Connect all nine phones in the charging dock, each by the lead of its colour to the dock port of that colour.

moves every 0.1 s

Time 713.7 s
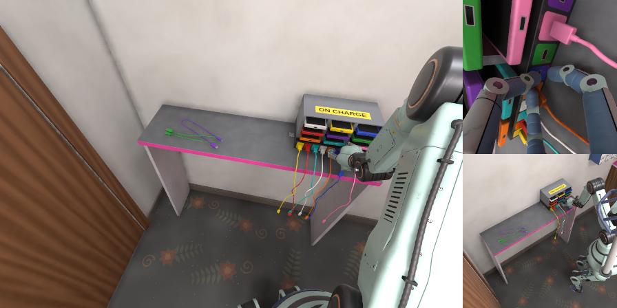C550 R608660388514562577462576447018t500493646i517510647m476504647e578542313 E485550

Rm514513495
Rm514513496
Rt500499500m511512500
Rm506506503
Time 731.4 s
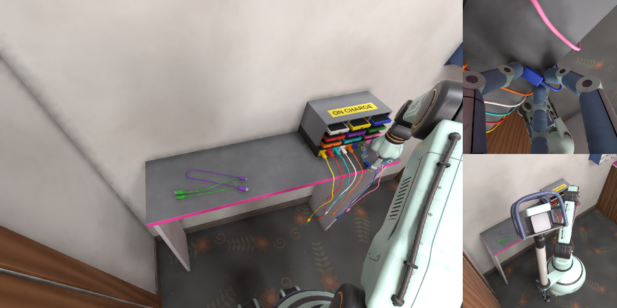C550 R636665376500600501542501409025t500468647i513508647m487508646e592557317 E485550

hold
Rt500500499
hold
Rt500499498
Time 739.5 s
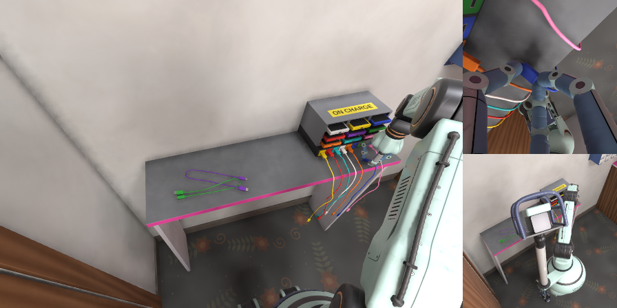C550 R635661378500600500542500409014t500467649i505502644m495502644e591556317 E485550

Ri496500498m504499498
Ri496500499
Ri493499497m507499497
Ri490498496m510498495
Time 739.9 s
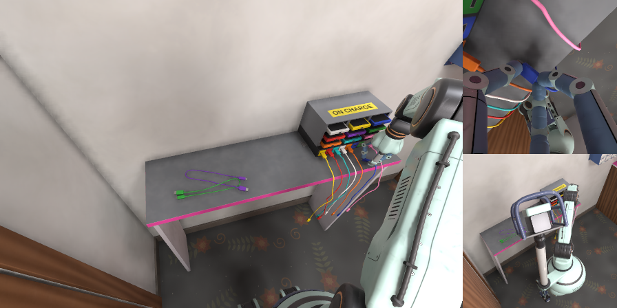C550 R635661378500600500542500409014t500467649i505502644m494502645e591556317 E485550

Ri488498494m513497493
Ri487498493m511498494
Ri494499497m506499497
Ri496499498m505499498
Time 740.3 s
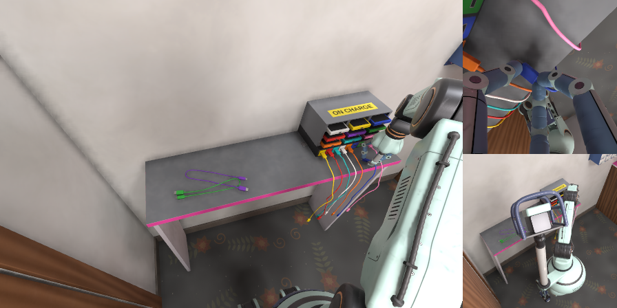C550 R635661378500600500542500409014t500467649i505502644m494502645e591556317 E485550

Ri497499498m504499498
Ri495499497m506499497
Ri492499495m509498495
Ri489498493m512498493
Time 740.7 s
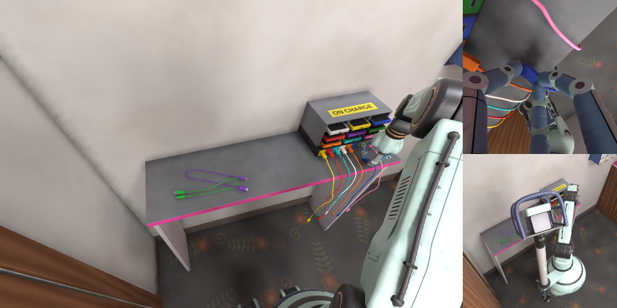C550 R635661378500600500542500409014t500467649i505502644m494502645e591556317 E485550

Ri487498492m514497491
Ri492499496m508498496
Ri495499498m505499498
Ri496500498m504499498
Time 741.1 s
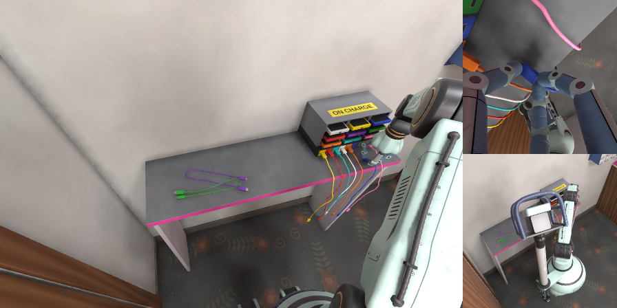C550 R635661378500600500542500409014t500467649i506502644m494502644e591556317 E485550

hold
Ri492499496m508499496
Ri489498495m510498494
Ri487498493m513497492
Ri490498495m509498495
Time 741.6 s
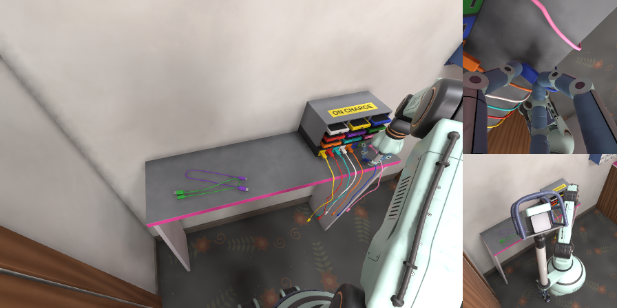C550 R635661378500600500542500409014t500467649i505502644m494502644e591556317 E485550

Ri495499497m505499497
Ri496499498m504499498
hold
Ri493499497m507499497
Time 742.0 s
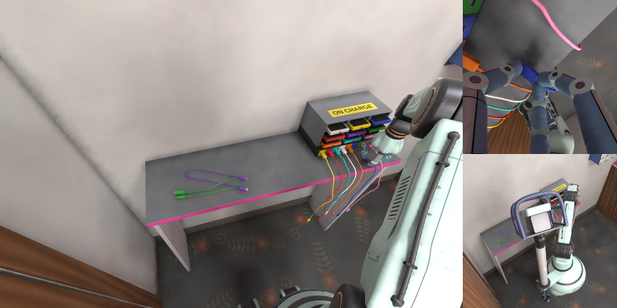C550 R635661378500600500542500409014t500467649i505502644m494502645e591556317 E485550

Ri491499495m510498495
Ri488498493m513498492
Ri487498492m512498493
Ri493499497m506499497
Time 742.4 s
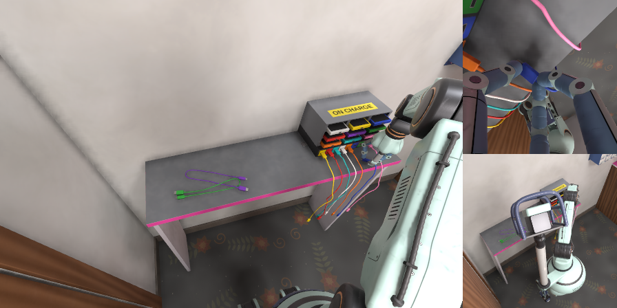C550 R635661378500600500542500409014t500467649i505502644m494502644e591556317 E485550

Ri496499498m504499498
Ri497500498
Ri495499497m506499497
Ri492499496m509498495
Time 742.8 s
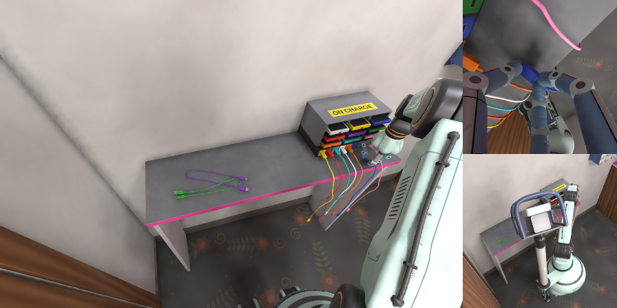C550 R635661378500600500542500409014t500467649i506502644m494502644e591556317 E485550

Ri489498494m512497493
Ri486498493m514497492
Ri490498495m509498495
Ri495499498m505499498
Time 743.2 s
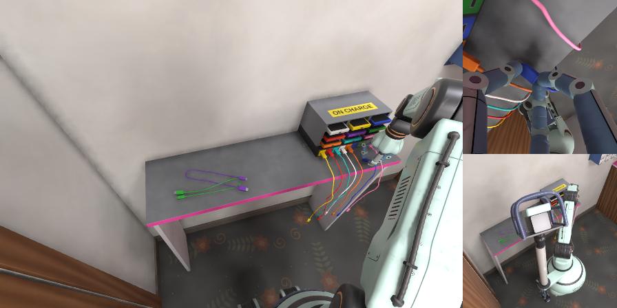C550 R635661378500600500542500409014t500467649i505502644m494502644e591556317 E485550

Ri496499498m504499498
hold
Ri493499496m507499496
Ri490498495m510498494
